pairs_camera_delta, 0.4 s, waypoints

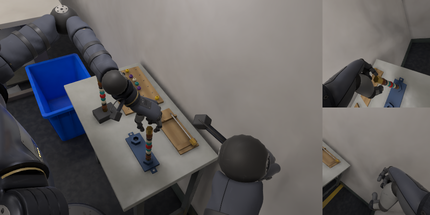R 184 154 565, -6 67 74, 78 -43 45, 21, tips 16 22 106, 17 73 107, 6 44 74, -10 40 66, -22 39 59. L -42 75 838, -5 65 76, -100 -8 -1, 18, tips 16 -24 125, 15 -70 126, 7 -43 74, -10 -40 66, -21 -39 59. Base. Camera 895, 6 -67 -74

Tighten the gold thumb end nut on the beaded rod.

R: position x=+0 y=+1 z=+0 grip=-1 thumb thumb_x=+0 thumb_y=+1 thumb_z=+0 index index_x=+1 index_y=+0 index_z=+0 middle middle_x=+0 middle_y=+0 middle_z=-1 ring ring_x=+0 ring_y=+0 ring_z=-1 little little_x=+1 little_y=-1 little_z=+0 | L: position x=+1 y=+0 z=+0 rotation rx=+2.4 ry=-30.8 rz=-36.0 grip=+1 thumb thumb_x=+1 thumb_y=+0 thumb_z=+0 index index_x=+0 index_y=+0 index_z=+0 middle middle_x=+0 middle_y=+0 middle_z=+0 little little_x=+1 little_y=+0 little_z=-1
